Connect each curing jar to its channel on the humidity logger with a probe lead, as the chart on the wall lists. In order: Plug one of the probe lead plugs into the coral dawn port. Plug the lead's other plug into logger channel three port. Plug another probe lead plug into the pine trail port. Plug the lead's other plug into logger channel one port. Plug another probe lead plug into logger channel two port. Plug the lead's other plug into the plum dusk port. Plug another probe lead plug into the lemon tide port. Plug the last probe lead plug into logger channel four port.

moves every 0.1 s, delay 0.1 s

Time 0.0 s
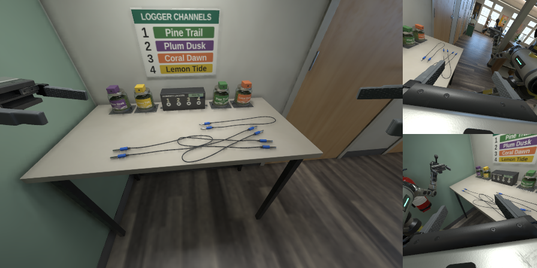C539 R566526298414523546547500588110e613579244 L436531310597519513516489402110e390579260

hold
B504500497
B513500487
B526499475
B539499463
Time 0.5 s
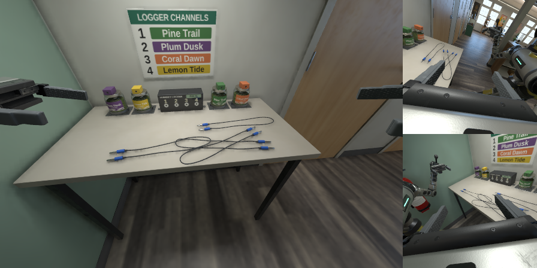C539 R566526298414523546547500588110e612580244 L436531310597519514516489402110e390579258

R501501501 B550498453
L501500502 B557497446
B561497441
B563497439
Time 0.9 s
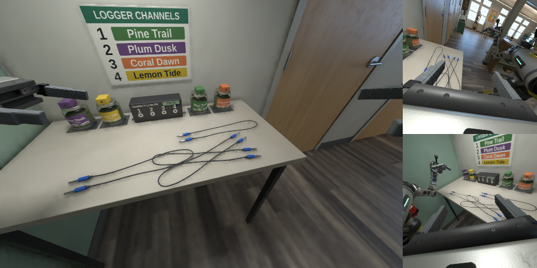C539 R566526298414523546547500588110e612580243 L436531310597519513516489402110e389579255

B562497440
B558497445
B551497451
B542498460
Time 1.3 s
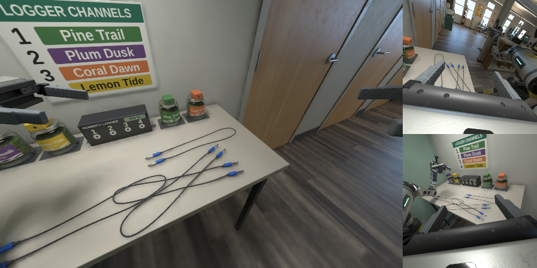C539 R566526298414523546547500588110e612580243 L436531310597519513516489402110e389579255

B530499471
L499500498 B517499483
R499499499 B506500496
B500500510
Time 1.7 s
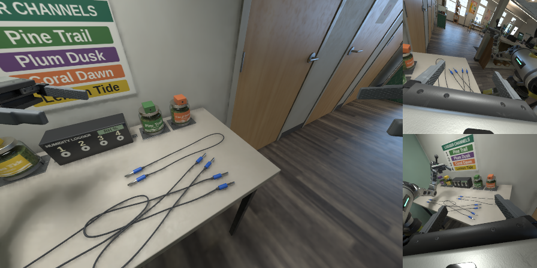C539 R566526298414523545547500588110e612580243 L436531310597519513516489402110e390579260

B498500525
L499500500 B499500538
B500500550
R499500501 L499500500 B501500560
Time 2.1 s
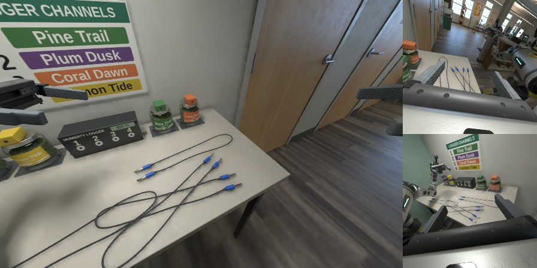C539 R566526298414523546547500588110e613579242 L436531310597519513516489402110e391579262

L499500499 B501500568
B501500573
R499500500 B500500575
L500500500 B500500574
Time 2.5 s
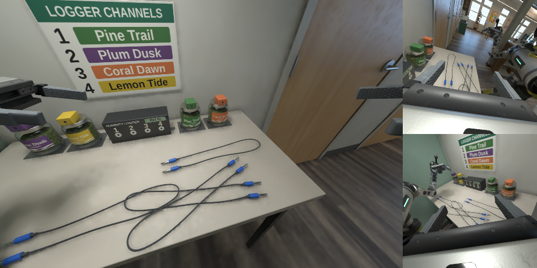C539 R566526298414523545547500588110e613579240 L436531309597519514516489402110e391579263

B500500570
B500500564
B500500554
B500500543
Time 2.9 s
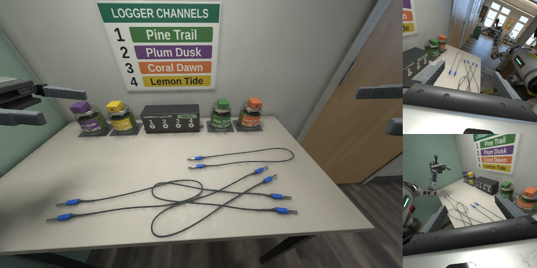C539 R565526298414523545547500588110e613579241 L436531309597519514516489402110e391579262

R501500500 B500500530
L501500501 B500500517
R502500499 L502500501
hold
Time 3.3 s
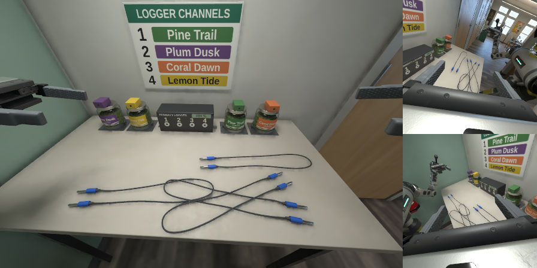C539 R566526298414523546547500588110e613579244 L436531310597519514516489402110e390579260

hold
hold
hold
R492509504498498497460
R484519508497495493460
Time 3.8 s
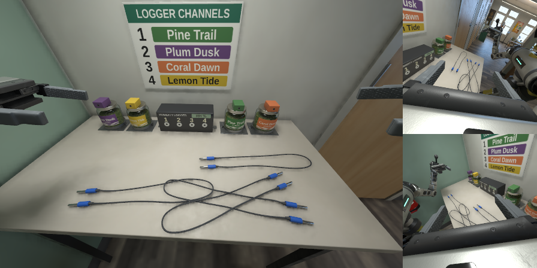C539 R566526298414523546547500588110e613579244 L436531310597519513516489402110e390579260

R476527513496493490460
R471533516495492488460
R468538517494491486460
R466539518495490485500
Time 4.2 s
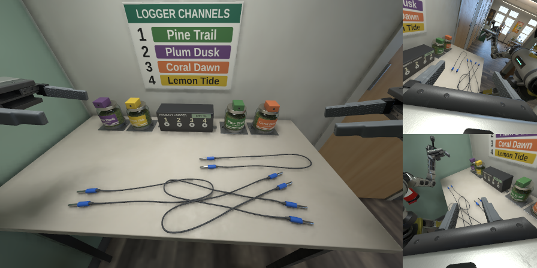C539 R556537303414537535538500592037e614577246 L436531310597519513516489402110e390579260

R466540519495490485500e494493528
R467540519496491485500e487497533
R467539519497491484500e482499536
R467539519497490484500
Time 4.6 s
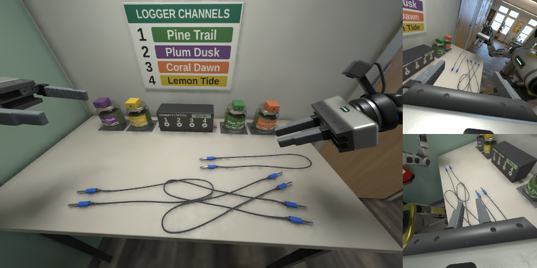C539 R542554311421558520524500597028e612574257 L436531310597519514516489402110e390579260

R467539519497490484500
R468539519498490484500
R468539519499490484500
R469540519500491485500
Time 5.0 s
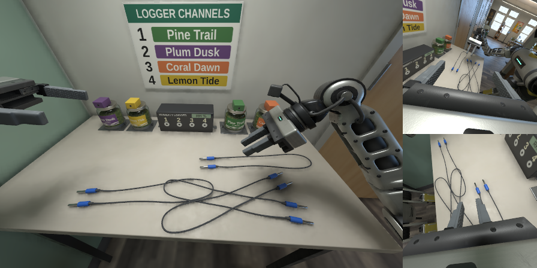C539 R528571319435575506509501600028e601573272 L436531310597519514516489402110e390579260

R472540517501491486500
R477539515501492487500
R486533510501494490500
R493526505501496493500
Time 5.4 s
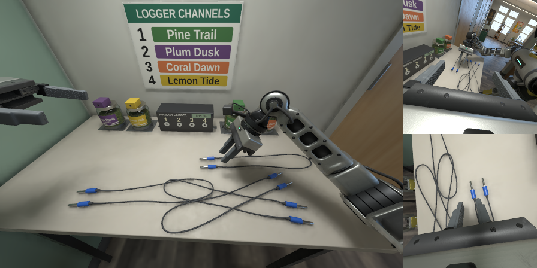C539 R516588326452588498495500600028e588573283 L436531310597519514516489402110e390579260

R498514502
hold
R500500500
R500500500
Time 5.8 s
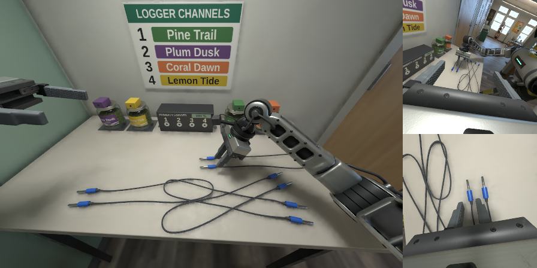C539 R514595328458591497492500600028e586574284 L436531310597519513516489402110e390579260

R500501500
R497506500500501500500
R493513500499502500500
R491516500
R492515500500501500500
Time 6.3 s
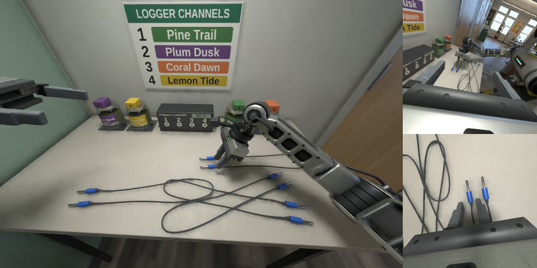C539 R513598328457590497493500600028e585575283 L436531310597519513516489402110e390579260

R495511500
R497508500
R498504500e497505498
hold
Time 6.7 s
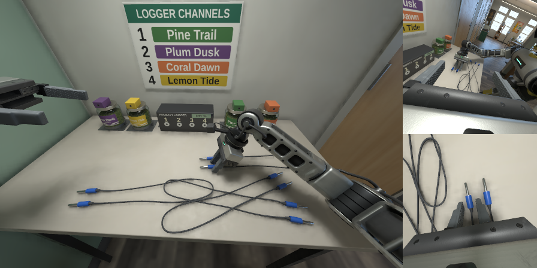C539 R510603328457590497494500600028e584577283 L436531310597519513516489402110e390579260

hold
R499503500500500500472
hold
hold
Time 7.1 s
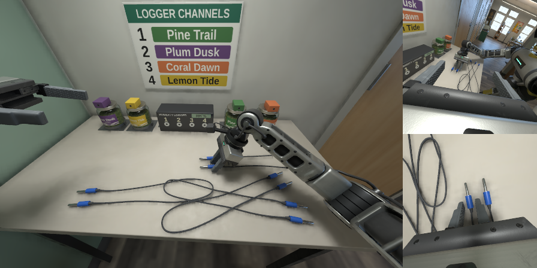C539 R510603328458591498494500600013e583577283 L436531310597519513516489402110e390579261

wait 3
R501491501500501500500
R505479503500504500500
R513474506500510500500
R521477508500515500500
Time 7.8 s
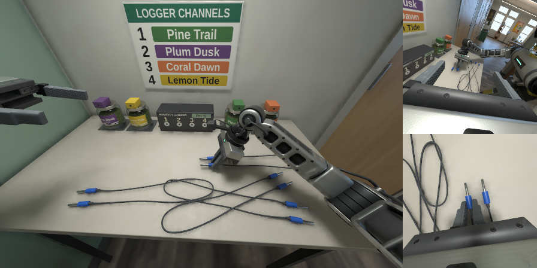C539 R511598328458591499497500600013e584576283 L436531310597519513516489402110e390579260

R525481511500518500500
R526485511500519500500
R526488511500519500500
R527490511500520500500
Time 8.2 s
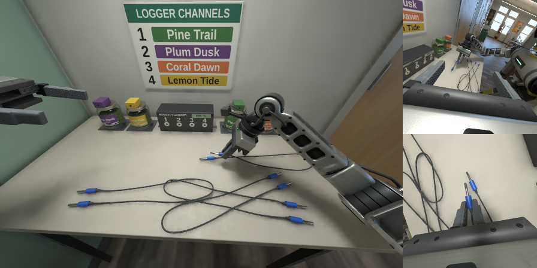C539 R521590332458590510522500598013e590573282 L436531310597519513516489402110e390579260

R527491511500520500500
R527491511500519500500
R527490511500519500500e509498494
R527490511500519500500
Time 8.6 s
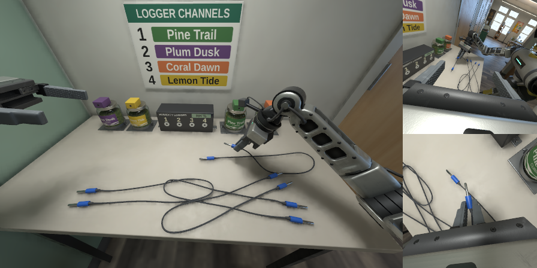C539 R533586337463590521549500587013e596571279 L436531310597519513516489402110e390579260

R527490511500519500500
R527490511500519500500
R528490511500520499500
R528490510500520499500
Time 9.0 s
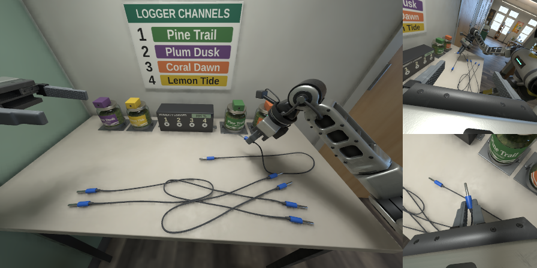C539 R544581342470590531572500569013e600569277 L436531310597519513516489402110e390579260

R528490510500519500500
R528491510500519500500
R528490510500519500500
R528490510500519500500
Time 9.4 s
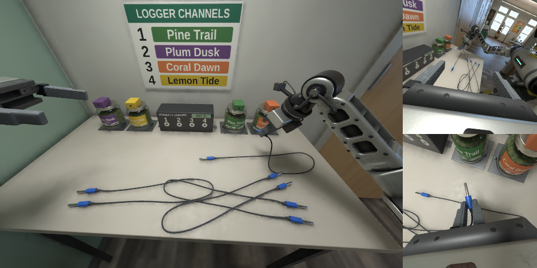C539 R556577346480590538589500546013e603567276 L436531310597519513516489402110e390579260

R527491511500520500500
R526491513500520499500
R524491515500518499500
R521493516500517500500
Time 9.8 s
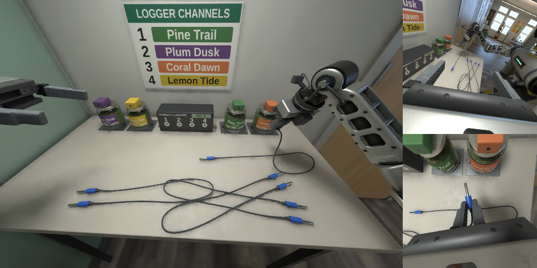C539 R568573351492590542598500518013e604563276 L436531310597519513516489402110e390579260

R514496519500514500500e497488509
R508498519500510500500
R504499512500505499500
hold
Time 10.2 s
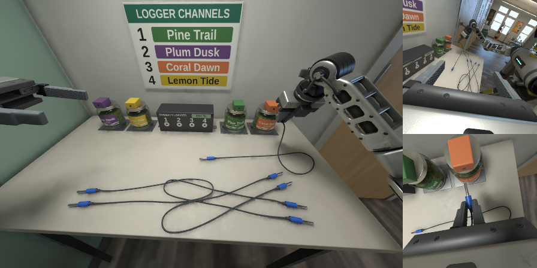C539 R575571359501591542600500497013e602559280 L436531310597519514516489402110e390579260

R500499501501500500500
hold
R500500501
R500498505
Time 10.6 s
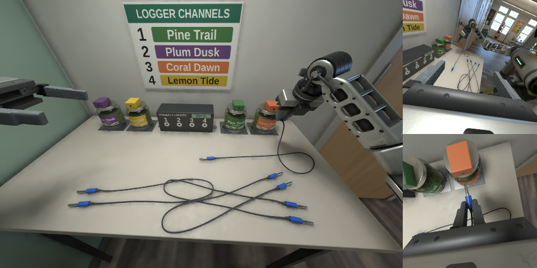C539 R575571360502590543600500495013e602559281 L436531310597519513516489402110e390579260

R500497510
R500497511
R500499508500501500500
R500500506
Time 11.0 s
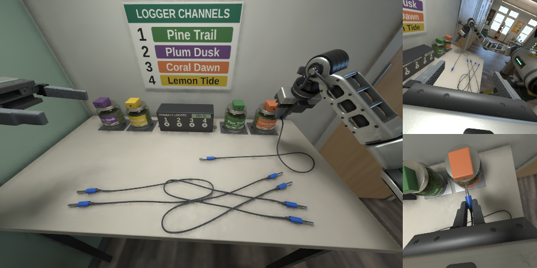C539 R575570363502590543600500495013e600557283 L436531310597519513516489402110e390579260

R500500506
R501499506
R501500506
R500499504
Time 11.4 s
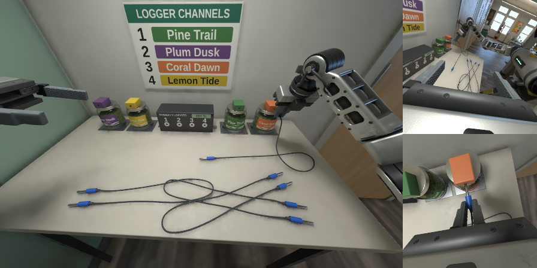C539 R576570366502591542600500495013e599556285 L436531310597519513516489402110e390579260

hold
hold
R500499503
R500499507
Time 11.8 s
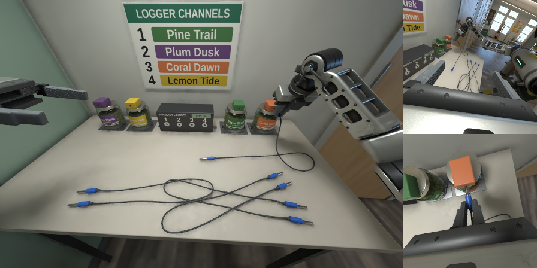C539 R576570367502591542600500495013e598556285 L436531310597519513516489402110e390579260

R500499510
R501500513
R501500516
R501500516
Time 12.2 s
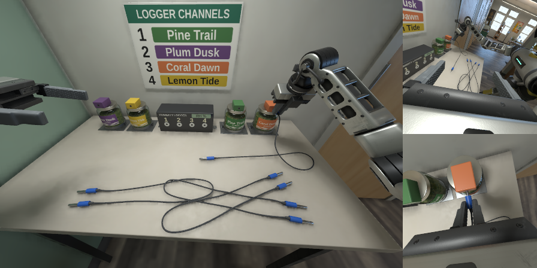C539 R576570370502591541600500495013e596554288 L436531310597519514516489402110e390579261

R501500519
R501499518
R501499513
hold
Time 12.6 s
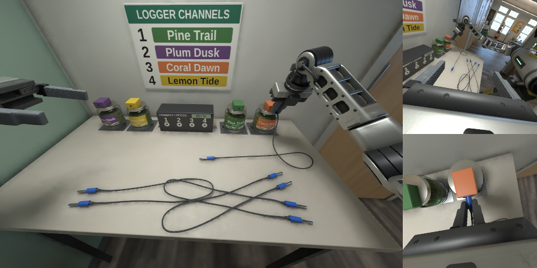C539 R576570374502592540600500495013e594552290 L436531310597519514516489402110e390579261

R501499508
R500499503
R500499500
R500499498
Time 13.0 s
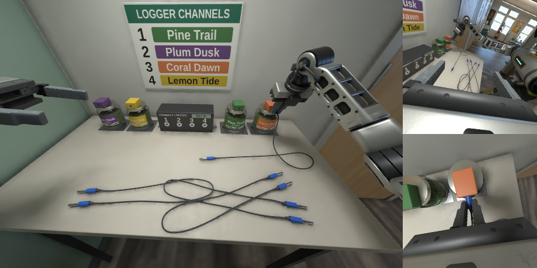C539 R576570373502591541600500495013e594553289 L436531310597519513516489402110e390579260

hold
R500499498
hold
hold
R500499498500500501515
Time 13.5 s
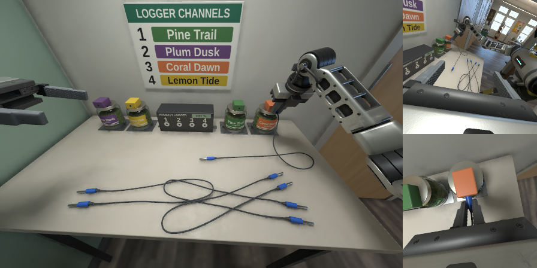C539 R576570372502590543600500495013e595553288 L436531310597519513516489402110e390579260

R500498499
hold
R500497499
R497491494500498500500
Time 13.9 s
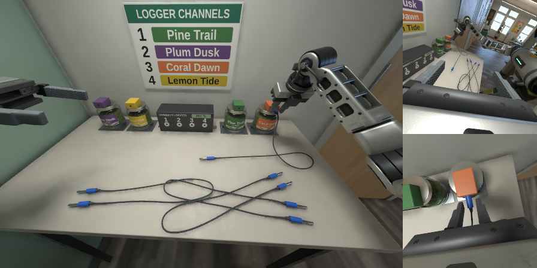C539 R576569372501590543600501495028e595553288 L436531310597519513516489402110e390579260

R494484488500495500500
R486488485500490499500
R478496485500485500500
R474504485500482500500
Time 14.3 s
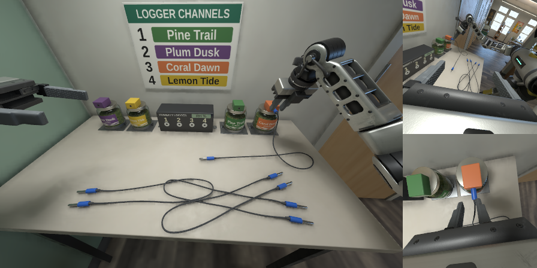C539 R571565367497590543600500505028e597553287 L436531310597519513516489402110e390579260

R474507486500480500500
R474509487500480500500
R473510488500481500500
R473511488500481501500e495512499
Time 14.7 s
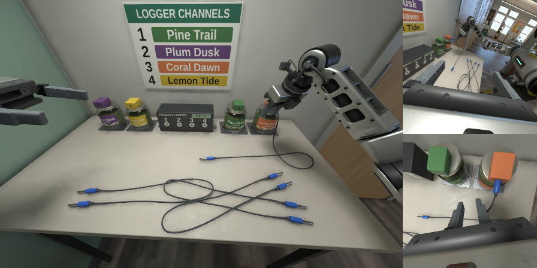C539 R560568362485590541594500534028e598556285 L436531310597519513516489402110e390579260

R473511488499480501500
R474510487500480500500
R473510487500480500500
R473511487500481500500
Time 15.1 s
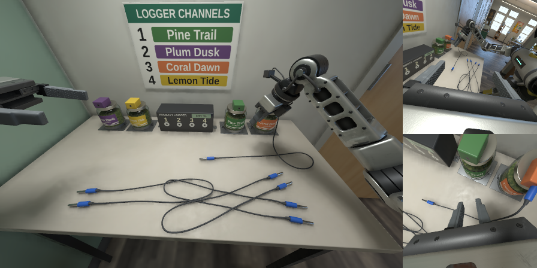C539 R549572356474590535580500560028e596560285 L436531310597519513516489402110e390579260

R474511488500481501500
R475510487500481501500
R474510486500480500500
R474511487500480500500
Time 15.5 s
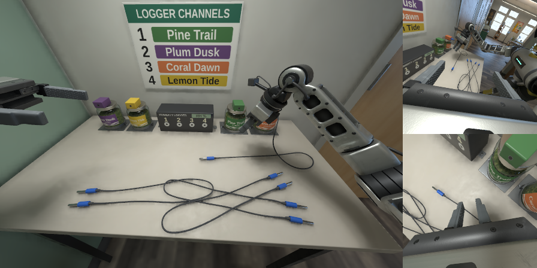C539 R537577351465590526560500580028e594563285 L436531310597519513516489402110e390579260

R474511487500481500500
R475511487500481501500
R475510487500481501500
R475511486500481500500
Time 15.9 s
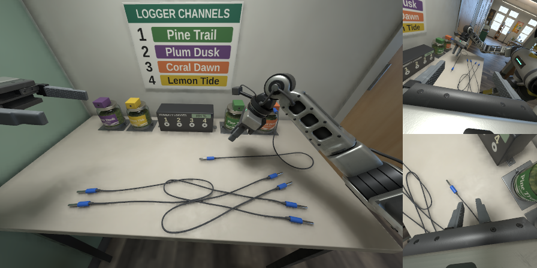C539 R526581345459590515534500594028e590565287 L436531310597519513516489402110e390579260

R476513487500481500500
R478516488500481500500
R482518489500483500500
R488520492500486500500
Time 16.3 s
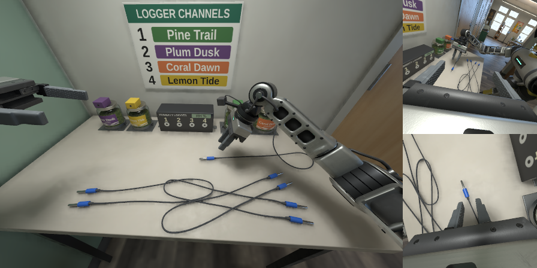C539 R516588339456590503506500600028e585567288 L436531310597519513516489402110e390579260

R494520496500490501500
R497513498
R499504500500499500500
hold
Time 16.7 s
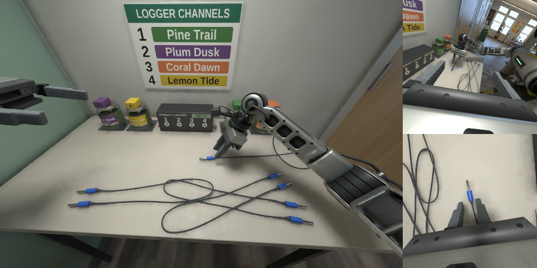C539 R513594338456590497494500600028e583569288 L436531310597519513516489402110e390579260

hold
R497507500
R494514500e493508498
R492517500
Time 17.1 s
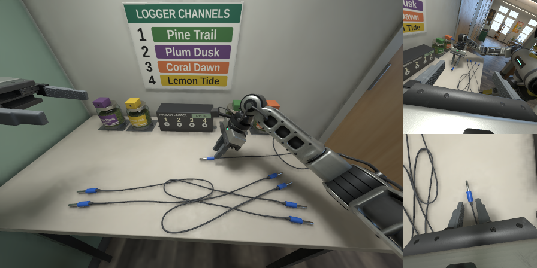C539 R513596338456590497494500600028e582570288 L436531310597519513516489402110e390579260

R493515500
R494512500
R496508500
R498504500
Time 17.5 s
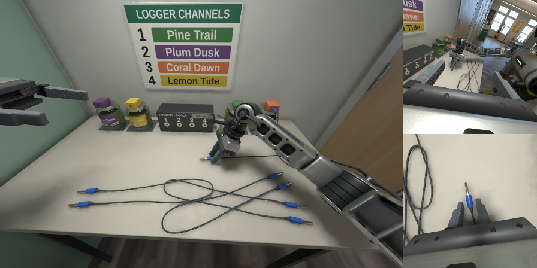C539 R510602338456590497494500600028e580573287 L436531310597519513516489402110e390579260

hold
hold
R500500500500500500472
hold
hold
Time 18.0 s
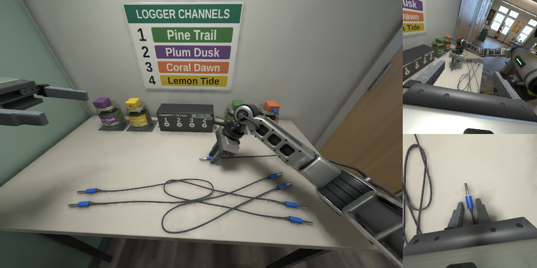C539 R509603338456590497494500600016e579573287 L436531310597519513516489402110e390579260

hold
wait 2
R499489501500501500500
R498478502500504500500
R494477504500510500500
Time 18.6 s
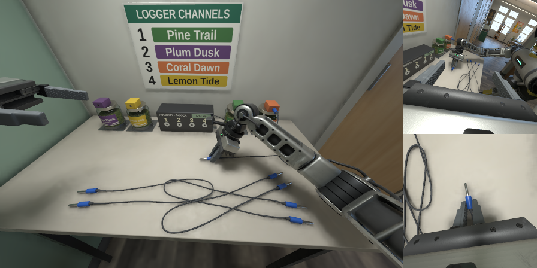C539 R509601338456590497495500600013e579573287 L436531310597519513516489402110e390579260

R492484507500515500500
R490489509500518500500
R489493509500519500500
R489496508500520500500
